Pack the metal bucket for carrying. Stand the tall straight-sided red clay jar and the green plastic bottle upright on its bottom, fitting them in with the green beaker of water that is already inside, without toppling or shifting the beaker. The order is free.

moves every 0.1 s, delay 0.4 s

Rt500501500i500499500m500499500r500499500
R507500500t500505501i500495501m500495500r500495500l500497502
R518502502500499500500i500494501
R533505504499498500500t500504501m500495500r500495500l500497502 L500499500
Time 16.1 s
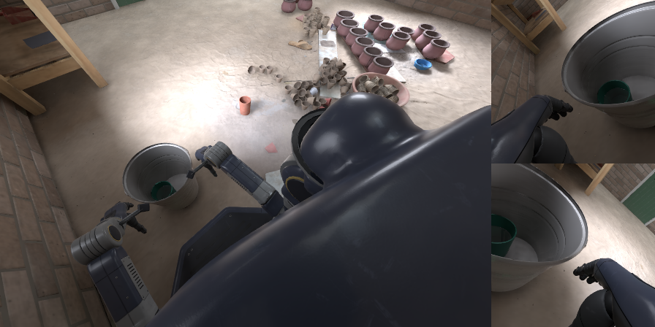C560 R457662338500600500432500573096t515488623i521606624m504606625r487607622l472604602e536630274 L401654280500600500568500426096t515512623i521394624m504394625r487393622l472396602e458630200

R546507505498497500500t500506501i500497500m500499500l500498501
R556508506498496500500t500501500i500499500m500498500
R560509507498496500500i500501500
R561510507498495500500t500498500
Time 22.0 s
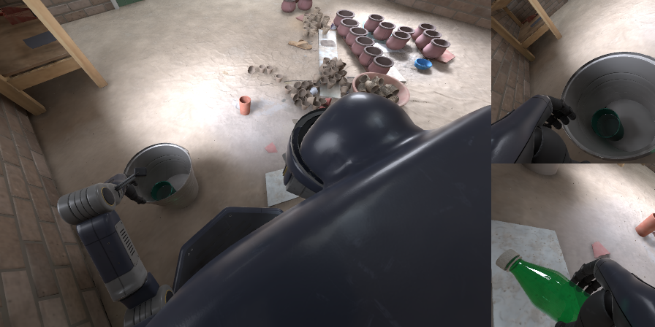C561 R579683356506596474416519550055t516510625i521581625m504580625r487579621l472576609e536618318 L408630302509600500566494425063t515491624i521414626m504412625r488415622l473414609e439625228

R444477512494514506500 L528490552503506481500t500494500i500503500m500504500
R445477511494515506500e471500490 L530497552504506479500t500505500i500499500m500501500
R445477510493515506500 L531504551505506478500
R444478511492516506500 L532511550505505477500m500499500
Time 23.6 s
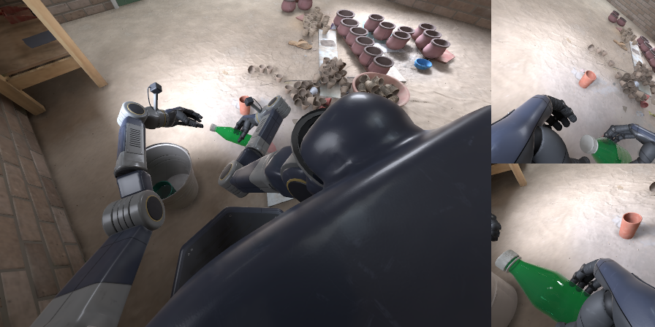C561 R488648372445573459475532591055t516510625i521580625m504580625r487579621l472576609e492615301 L451625370584554504527465410055t515488624i521418625m504418625r488417622l473415609e438593269

hold
hold
R501499499 L500498499
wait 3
L508507502499502498500
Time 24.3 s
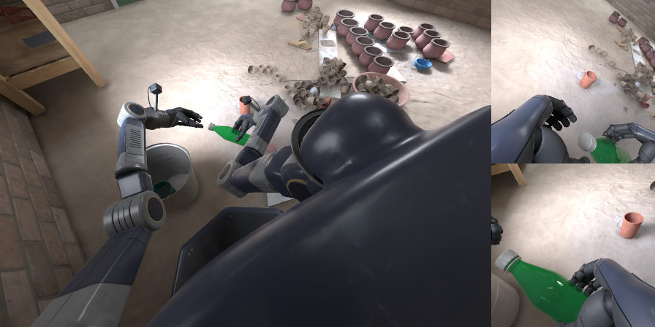C561 R488648372445573459474532591055t516510625i521580625m504580625r487579621l472576609e492615301 L451625370584555504527465410055t515488624i521418625m504418625r488417622l473415609e438593269

Rt498525496i500486498r501496500 L517515504498504497500t500495500i500504500m500504500r500504500l500503500
L524518503498504497500i500505500m500505500r500505500l500504500
L526517501i500505500m500505500r500505500l500504500
Rt500524497i500487499m500492498 L524514500t500497500i500502500m500501500r500503500l500503500
L518510499500500500500t500490499i500504500m500502500r500505500l500506500
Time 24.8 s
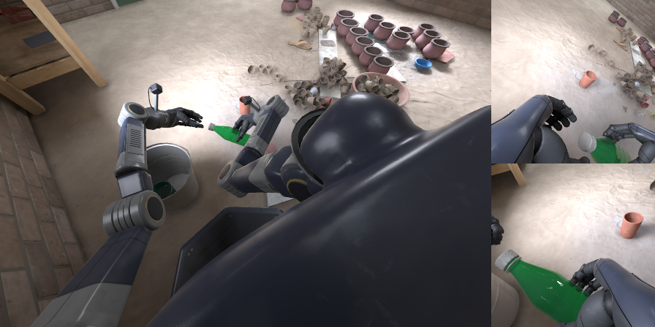C561 R488648372445573459474532591055t516510625i521580625m504580625r487579621l472576609e492615301 L454627370585553502525464410055t515488624i521418625m504418625r488417622l473415609e438590271

L510504499t500494500i500507500m500507500r500507500
L503501499t500490500i500512500m500512500r500512500l500511500
Rt501524497 Lt500492501i500512500m500512500r500512500l500511500
Lt500491500i500512500m500512500r500511500l500511500
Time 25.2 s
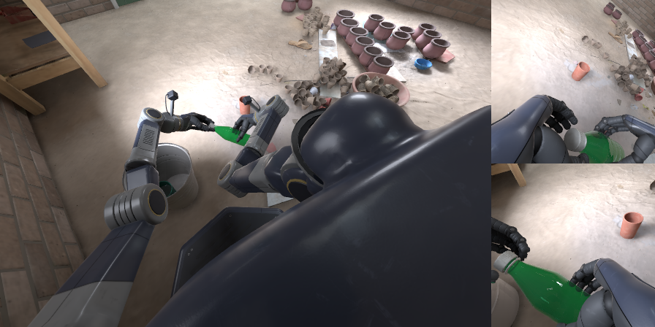C561 R488648372445573459474532591056t514509625i521580626m504580625r488579622l472576609e492615301 L464634371586551499521462410045t515483624i521423625m504423625r488423622l473420610e442590272

Lt500504500i500505500m500505500r500506500
Lt500496498i500502499m500501499r500504500l500505500
Lt501485496i500504498m500501498
Lt502476493i499508497m500503498
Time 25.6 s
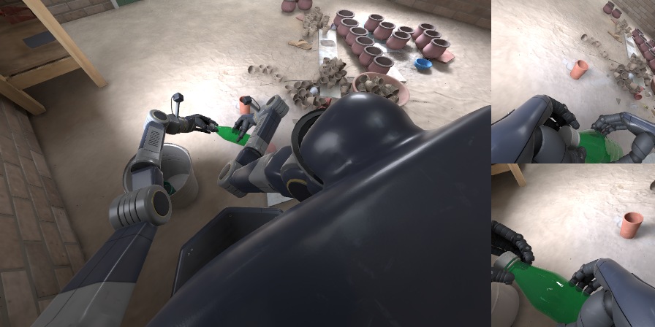C561 R488648372445573459474532591056t515509625i521580626m504580625r488579622l473576609e492615301 L466635371586551499521462410022t515473625i521436625m504435625r488436622l472433610e443590272

Lt502477493i499510497m500506498
Rt500518498i500491499m500494499r500497500 Li499511496m500508497r500501500l500501500
Rt500506500i500497500m500498500r500499500 Li500512496m501509497
Rt500499500i500501500m500501500r500501500l500501500
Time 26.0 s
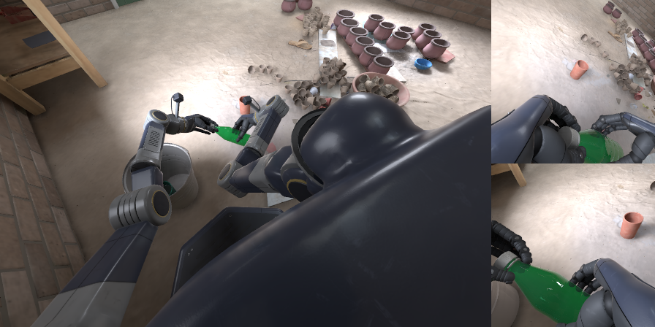C561 R488648372445573459474532591056t515509625i521580626m504580625r488578622l473576609e492616301 L466635371586551499521462410019t515471624i521438625m504435625r488441622l472439610e443590272

Rt500498500i500502500m500502500r500503500l500503500
Rt499497500i500503500m500504500r500504500l500504500
Rt500497500i500504500m500504500r500505500l500505500
Rt500489500i500513500m500513500r500515500l500517497
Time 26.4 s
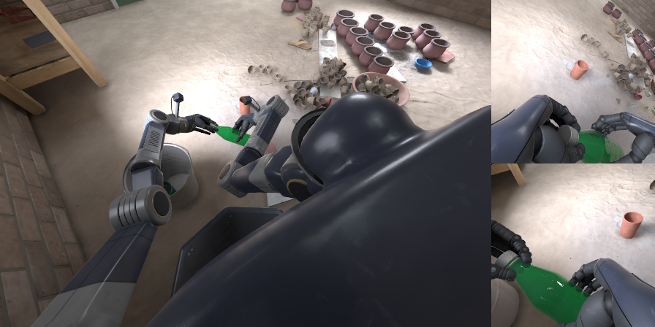C561 R488648372445573459475532591058t516508625i521581626m504580625r488579622l473576609e492615301 L466635371586551499521462410018t515469624i522438625m504435626r488442622l472440610e443590272

Rt500489500i500514500m500514500r500515500l500518497
Rt500494500
hold
R500499499500501501500m500502500r500502500l500502499
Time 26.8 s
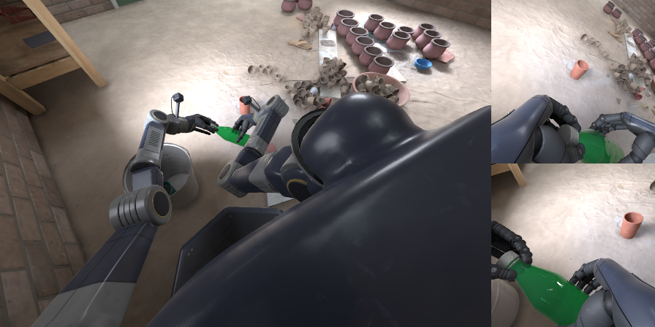C561 R488648372445573459474532591070t515502625i521588626m504587625r488587622l472585609e492615301 L466635371586552499521462410018t515469624i522439625m504434626r488442622l472440610e443590272

R503501499499503504500l500501500 Lm500511496
R508503498497506509500
R513506497494509515500
R517509497493512519500
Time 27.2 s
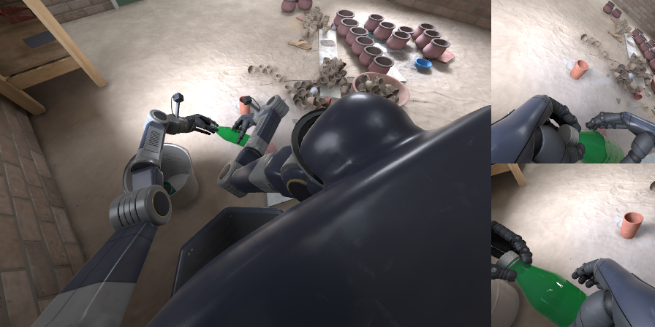C561 R488648372444572459475532591087t515496625i521598626m504597625r488598622l473598605e492616301 L466635371586551498521462410018t515469624i522439625m504434626r488442622l472440610e443590272

R518510498493512523500
R517510498494511526500
R516511498495511526500
R516512498496510526500
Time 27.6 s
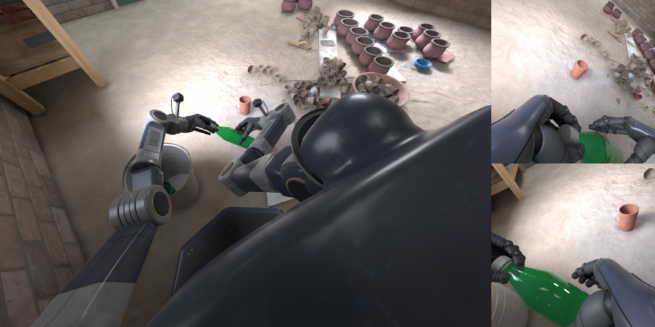C561 R493650371426555463480535592087t515496625i521598626m504598625r488598622l472599605e494616304 L466635371586551499521462410018t515469624i522439625m503435626r488442622l472440610e443590272

R515512498496510526500
R515512498495510525500
R514511497495510524500
R512510497496509522500
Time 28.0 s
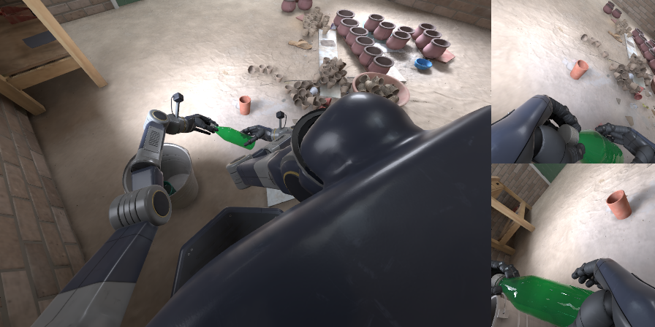C561 R499654371405518473481535592087t515496625i521598626m504598625r488598622l472599605e500616310 L466635371586552499521462410018t515469624i522439625m503435626r488442622l472440610e443590272

R508507498497506517500
R505504499498504511500
R503502499499502505500
hold
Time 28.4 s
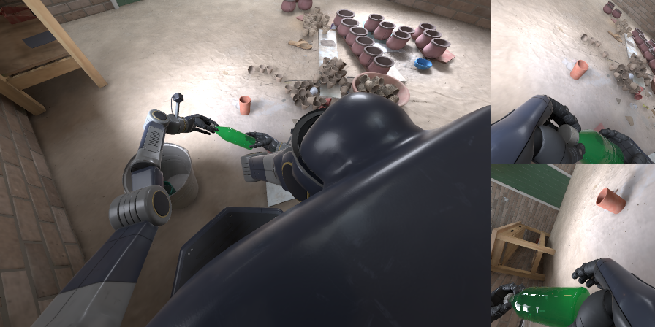C561 R505658370403480488481534592087t515496625i521598626m504598625r488598622l472599605e510618314 L466635371586552499521462410018t515469624i522439625m503435626r488442622l472440610e443590272

R500499500500500500500
hold
R499499499t500502500i500498500m500496500r500497500l500498501 Lt502476492i498513496m501512495
R499498495499502499500t500503500i500497500e491499498 Lt503473490i498515495m501513494
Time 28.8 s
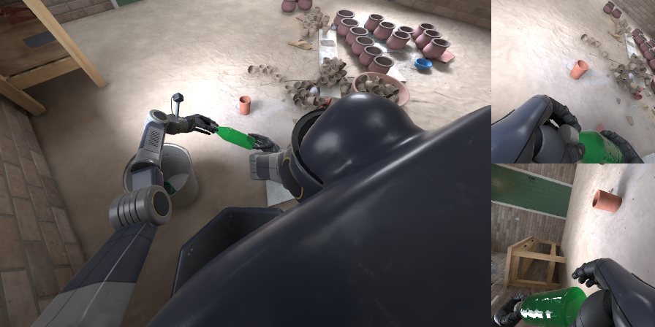C561 R507659370405469492481534592087t515496625i521598626m504598625r488598622l472599605e514618315 L466635371586551499521462410018t515469624i522439625m503435626r488442622l472440610e442590272

R499498491498504498500t500507500i500493500m500493500r500493500l500494503 Lt503472489i498516494m501515494r500501500l500501500
R500498493t499510500i500490500m500488500r500489500l500490503 Lt503472489
Rt499509499i500491499m500488500r500489500l500490503
R500499500500500500500t500509500i500491500m500488500r500489500l500488501
Rt500509500i500489500m500495500r500490500l500494500
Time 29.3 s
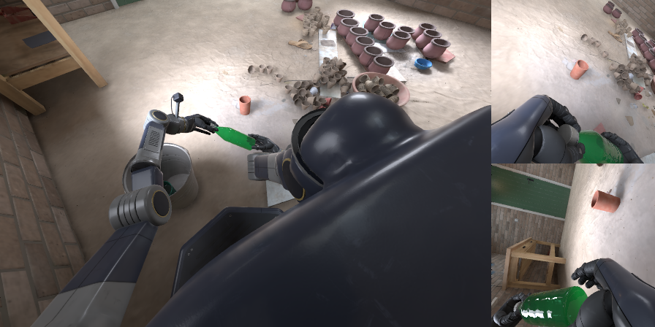C561 R506659369405470496485536592079t516500625i521594626m504594625r488594622l473596607e510618313 L466635371586551499521462410017t515469624i521439625m503435626r488442622l472440610e442590272

Rt500503500i500498500m500499500r500495500l500496500
Rt501515499i500495499m500496499
Rt502527496i499490498m500493498
Rt502530494i499486498m501491498 Lt501479493i500512496m502511496
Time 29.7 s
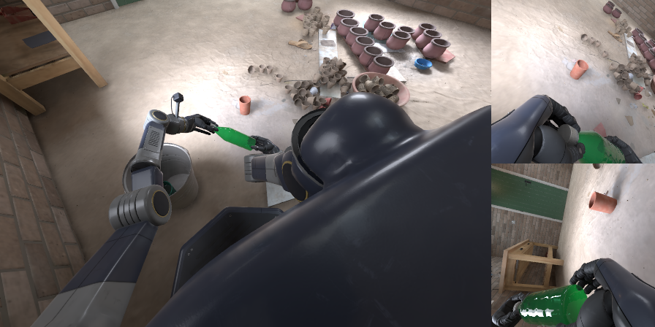C561 R506659368404471496485536592058t515509625i521581626m504582626r488580622l473581609e509618313 L466635371586551498521462410017t516469624i520439625m503435626r488443622l472441610e442590272

Rt502531493i499482497m501486497r500498499l500498500 Lt500493498i500504499m501504499
Ri500481497m501484497r500494499l500495500 Lt500501500i500499500m500499500r500499500l500499500
Lt500502500i499498500m499498500r500497500l500497500
Rt501530493m500485497 Lt500503500i499497500m499497500r500496500l500496500
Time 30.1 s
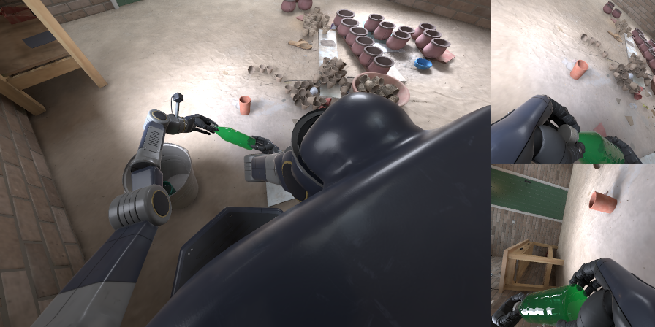C561 R506658368404471496485536592053t515514624i521581625m504583625r488579622l473581609e509618313 L466635371586551498521462410016t516468624i520439625m503435626r488443622l472441610e442590272

Lt500504500i500496500m500496500r500495500l500495500
Lt500511500i501488500m501489499r500486500l500487500
Lt500514500i501486500m501487499r500481500l500482500
Lm501492499
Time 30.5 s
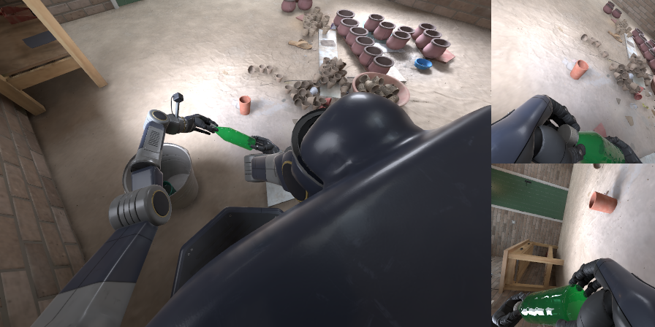C561 R506658368404471496485536592052t516513625i522579625m504581625r487576622l473576609e509618313 L466635371586551499521462410022t515471624i520436626m502433626r488441622l472439610e442590272

Rt500531493i499484497m501487497 Lt500505500l501492499
hold
hold
Rt500530494i499485498 L499498499
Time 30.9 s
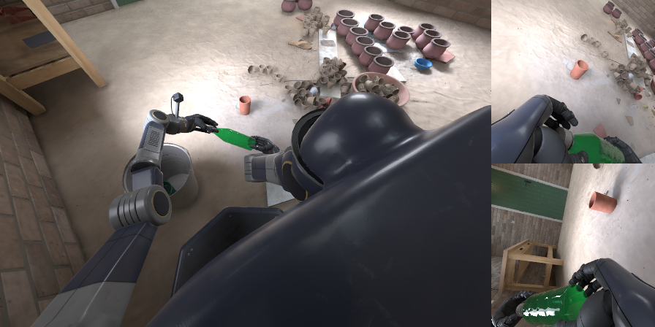C561 R506659368404471496485536592052t516513625i522579625m503581625r487576622l473576609e509618313 L466635371586551499521462410048t515484624i520422626m503420625r488422622l472421610e443590272

L491494500
R502498500 L481488501t500503500i500497500m500497500r500497500l500497500
R509492503t499529494i499486498m501488498 L471481501499499501500
R518485508 L465476500497497502500
R530476514 L463465499494493505500
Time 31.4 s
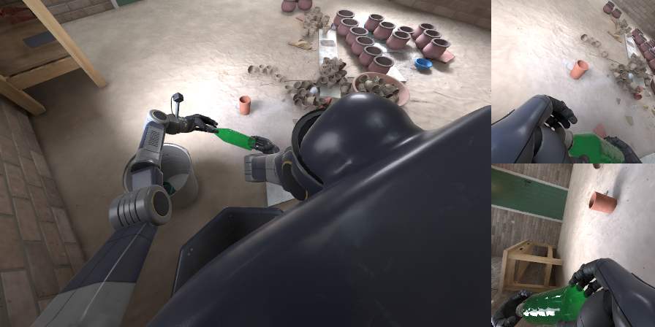C561 R506659368404471496485536592053t516512625i522579625m503581625r487576622l473576609e509618313 L465635371586551498521462410050t515486624i521421626m504420625r488420622l473418609e442589272

R540470520500501500500 L464455497491490509500
R546468524503504499500 L467449494490488511500
R548468527507509497500 L469447492490486511500
R546473531510514495500 L471445489490485511500
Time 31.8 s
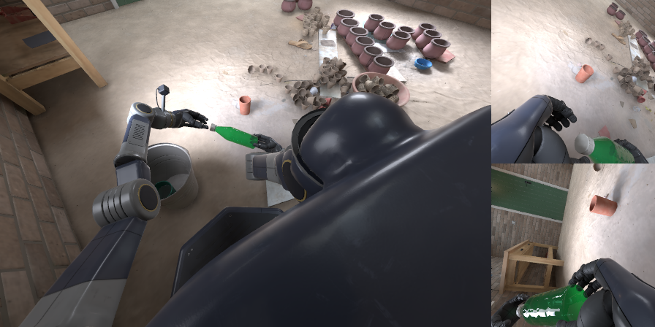C561 R514652372404471496485536592053t515512625i522579625m504581626r487576622l473576609e513617317 L449624372584555501528458413055t515488624i521418626m504418625r488417622l473415609e436585273

R542479534513518493500e519486518 L474444488491485511500
R534489534514521492500e512488514 L477447488493485511500
R525498533514523491500 L479453488494487510500
R516506531513523489500 L485464490496490508500
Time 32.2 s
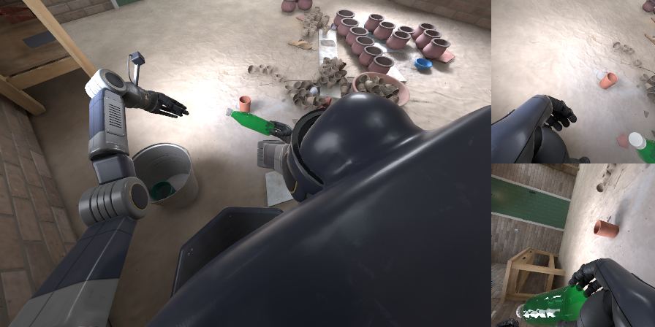C561 R533641383403474504496530595053t515512625i522579625m504581626r487576622l473576609e524612327 L436605369574567507549453426056t515488624i521418626m504418625r488417622l473415609e432580274

R509513529511523488500 L491476493498494505500
R503518528509524487500 L496488496499497502500
R500521527506525486500
R496523525502524486500
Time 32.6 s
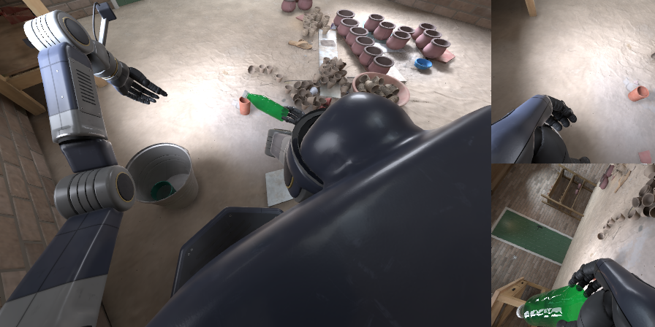C561 R547638399406484530529508595053t515512625i522579625m504582626r487576622l473576609e527608331 L426583365561578514570456444056t515488624i521418626m504418625r488417622l473415609e429570276

R494524524497523485500
R493521523491522485500
R492517522486520486500e464483506
R491512521482518488500
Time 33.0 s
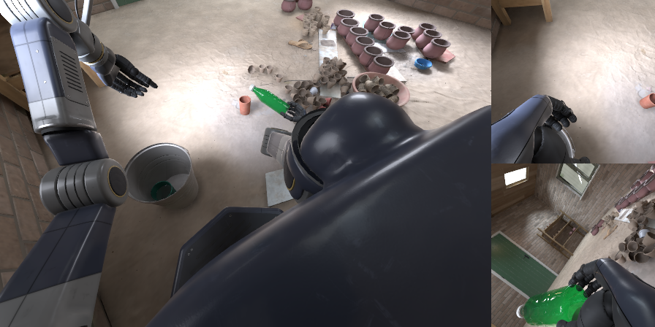C561 R549646412420497560560488579053t515512625i522579625m504582626r487577622l473576609e521608331 L424579363557580516574457448056t515488624i521418626m504418625r488417622l473415609e429569276

R490509521479516490500
R487507523477514491500
R485505525477512492500
R486503521482509495500e488476509
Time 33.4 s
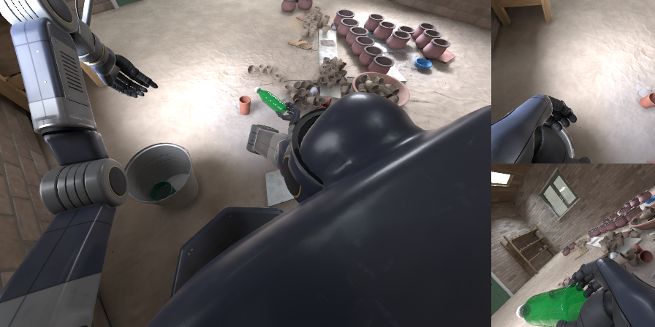C561 R547656423445523580579483559053t515512625i522579625m504582626r487577622l473576609e506601333 L424579363558580516574457448056t515488624i521418626m504418625r488417622l473415609e429569276

R488502516487506497500e496486506
R489502514490505498500e498496501
R489500515491504498500t501528494r501497500e499511493
R488501515491503498500e504526485
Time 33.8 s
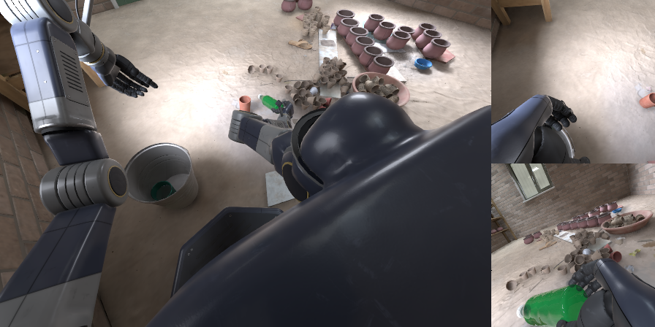C561 R543661434465555576588490547053t515512625i522579625m504582626r487577622l473576609e497590336 L424579363558580516574457448056t515488624i521418626m504418625r488417622l473415609e429568276

R485503514492503499500e511529485
R486504510494503500500e514521492
R493502504497502499500e509510497
Re503503499
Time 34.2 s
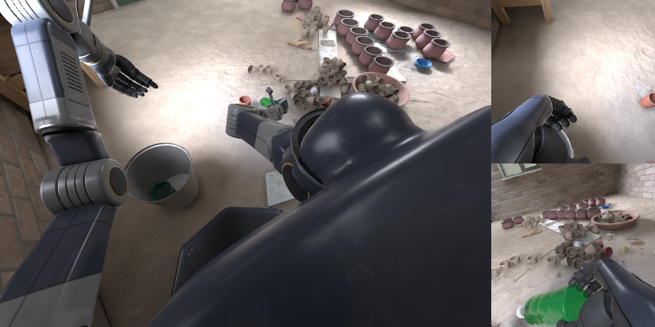C561 R538662441473568569591494542053t515512625i522579625m504582626r487577622l473576609e497594334 L424579363558580516574457448056t515488624i521418626m504418625r488417622l473415609e429569276

hold
hold
R500497500
hold
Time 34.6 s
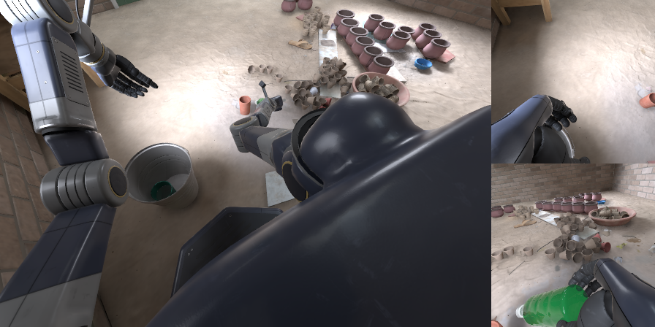C561 R533665444476573564592496539053t515512624i522579625m504581626r488577622l473576609e501599332 L424579363558580516574457448056t515488624i521418626m504418625r488417622l473415609e429569276

R501497499
R501497499
hold
hold
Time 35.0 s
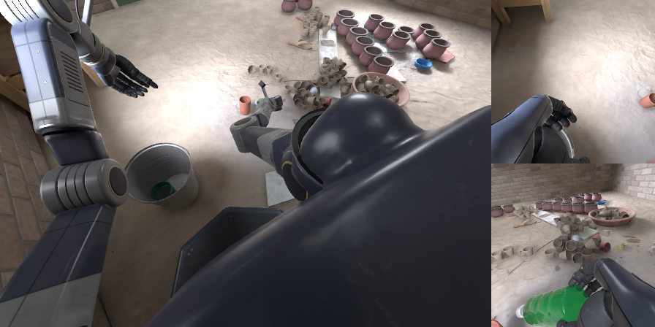C561 R533664444476573564592496540053t515512624i522579625m504581626r488577622l473576609e501599332 L424579363558580516574457448056t515488624i521418626m504418625r488417622l473415609e429569276

R495506503501499501500
R489515506502499501500
R487521505502499501500
R486520503502499502500
